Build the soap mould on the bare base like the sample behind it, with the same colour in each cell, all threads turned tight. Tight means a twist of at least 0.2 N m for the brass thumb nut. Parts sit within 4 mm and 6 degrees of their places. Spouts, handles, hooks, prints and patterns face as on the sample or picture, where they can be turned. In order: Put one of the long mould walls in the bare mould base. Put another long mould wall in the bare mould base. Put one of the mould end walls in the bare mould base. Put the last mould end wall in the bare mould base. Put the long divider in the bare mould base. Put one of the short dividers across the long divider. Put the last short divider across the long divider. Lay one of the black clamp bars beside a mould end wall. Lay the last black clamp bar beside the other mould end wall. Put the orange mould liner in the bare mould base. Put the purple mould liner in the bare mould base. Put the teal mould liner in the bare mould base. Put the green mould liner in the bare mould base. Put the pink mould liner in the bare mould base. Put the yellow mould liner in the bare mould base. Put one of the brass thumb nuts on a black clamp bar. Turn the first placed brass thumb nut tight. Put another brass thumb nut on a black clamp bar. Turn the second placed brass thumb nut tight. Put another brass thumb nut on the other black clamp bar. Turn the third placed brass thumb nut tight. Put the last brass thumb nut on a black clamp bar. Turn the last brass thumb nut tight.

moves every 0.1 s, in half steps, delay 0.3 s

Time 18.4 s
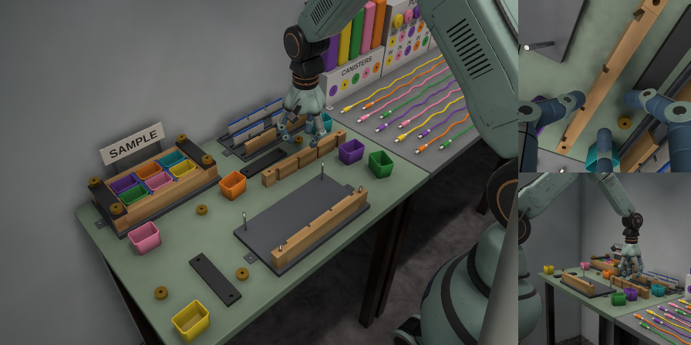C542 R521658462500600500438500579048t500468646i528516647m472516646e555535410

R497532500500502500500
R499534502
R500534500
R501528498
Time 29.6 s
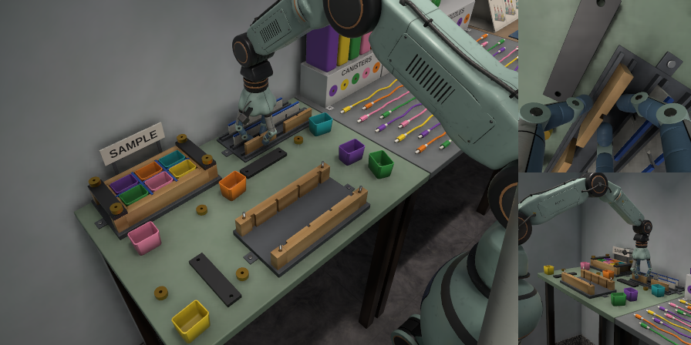C542 R493667476500600500435500576030t500477646i520512646m480512646e540559419

hold
Rt500504500i496498500m504498500
Rt500504500i496497500m504498500
Rt500504500i496497500
Rt500504500i496497500m504498500
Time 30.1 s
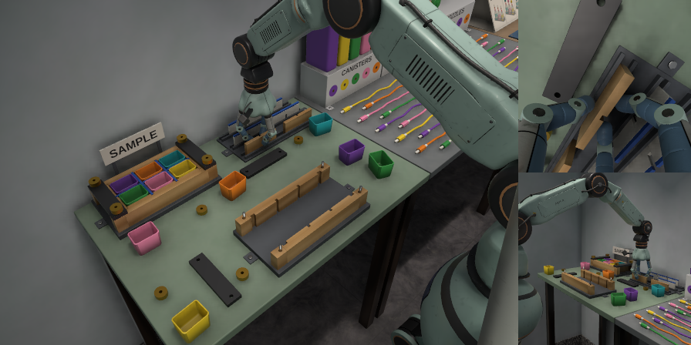C542 R493667476500600500435500576025t500480646i518511646m482510646e540559419

Rt500502500i496498500m504498500
Rt500499500i501500500m504497500
Ri501500500m504497500
Rm504497500
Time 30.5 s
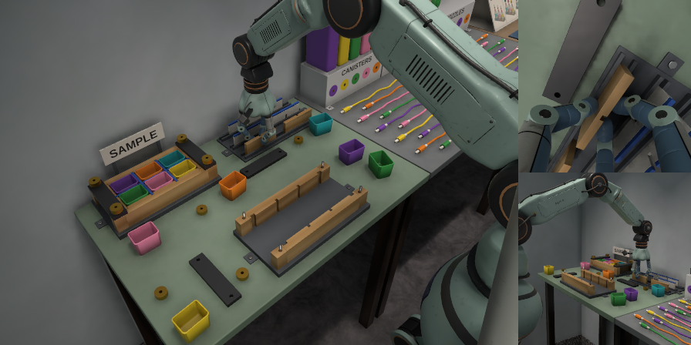C542 R493667476500600500435500576016t500484647i514508647m486509646e540559419

Rt500502499i498499499m501499499
Rt500513494i484491491m514491490
Rt500524487i471484479m527484478
Rt500530480i468480471m532480469
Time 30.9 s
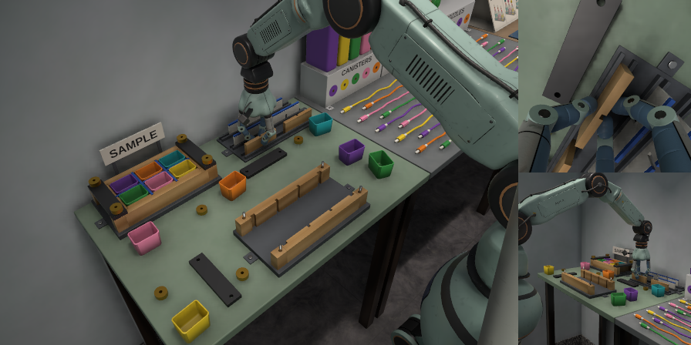C542 R493667476500600500435500576014t500483647i514508647m490507647e540559419

Ri472482473m529481472
hold
Ri472481473
hold
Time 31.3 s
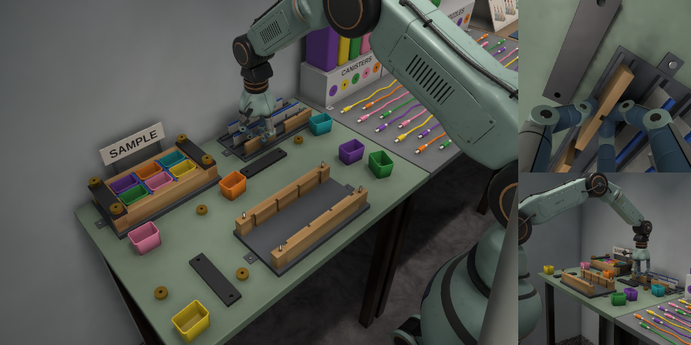C542 R493667476500600500435500576004t500486646i506506643m495506644e540559419

Rt500528482
R500498500
R500488500
R500476500
R503456497498498499500
R506440492498492499500
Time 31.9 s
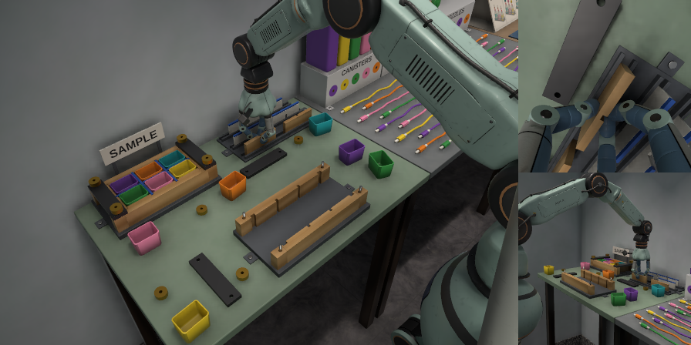C542 R493667476500600500435500576003t500486645i506506643m496506644e540559419

R519444477500478500500
R533458460500466500500
R546474445500452500500
R554484435500442500500
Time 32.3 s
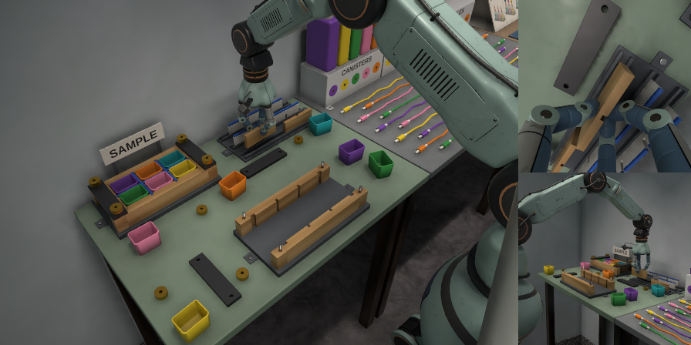C542 R494658476501600500433501574003t500486645i506506643m496506644e542553417

R556488432498440499500
R558486431498438499500
R558486431498438499500
R558488431498438499500
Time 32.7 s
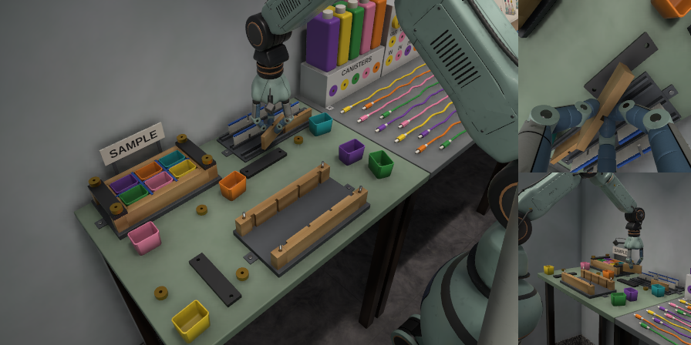C542 R503652464500600501412500547003t500486645i506506643m496506644e548539409

R558488431498438499500
R556488432498438499500
R556488432498438499500
R558488434498440499500
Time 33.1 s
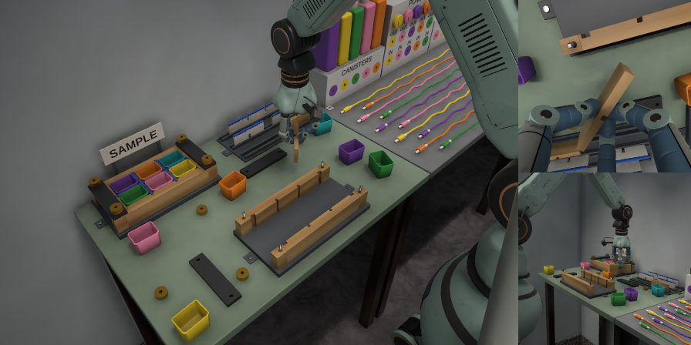C542 R516649449500600500400500501003t500486645i506506643m496506644e556527400

R551490441498446499500
R541496451498456499500
R527516468500472497500
R513532485500484497500
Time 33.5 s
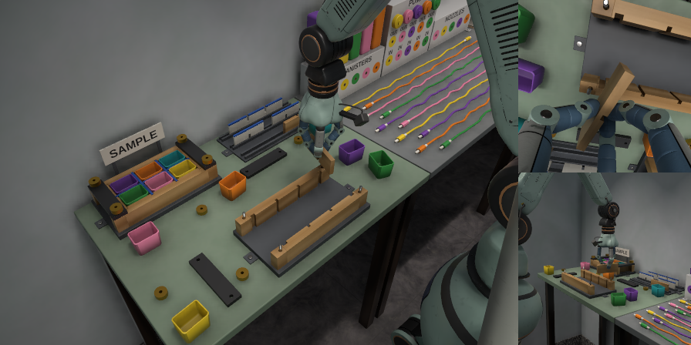C542 R529646434500600500410500456003t500486645i506506643m496506644e564518390

R505536494
R501528498
R500514500
hold
